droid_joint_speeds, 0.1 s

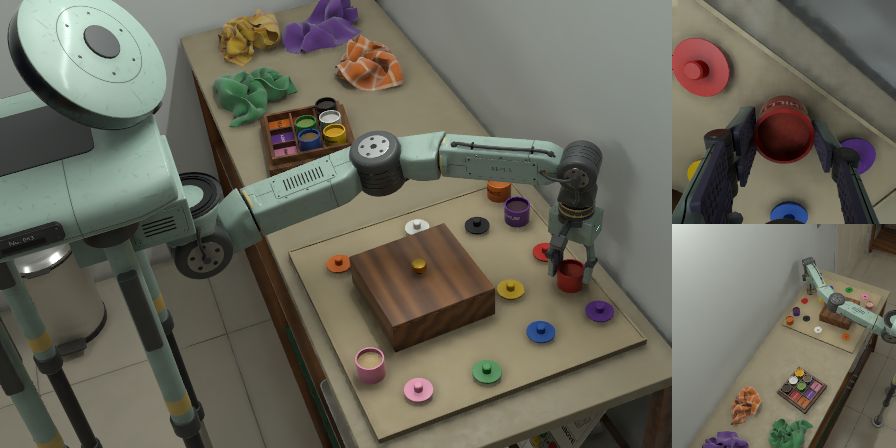R joints -5 99 94 45 -99 -94 -76, 881 -209 54, 0 0 -100, 59 -81 0, 50. Torso joints 618. Base. Camera 198 -1283 1290, 17 74 -65, 94 -32 -12

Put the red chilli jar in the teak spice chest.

[-0.05, 0.08, -0.07, 0.06, -0.02, -0.09, -0.01, 0.66, 0.000, 0.000, 0.000, 0.00]
